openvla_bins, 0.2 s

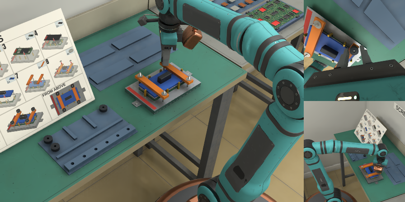R 44 -143 1509, -7 73 68, -6 -68 73, 33. Camera 984, 6 -73 -68

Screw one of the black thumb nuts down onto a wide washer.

128 128 128 134 69 73 78
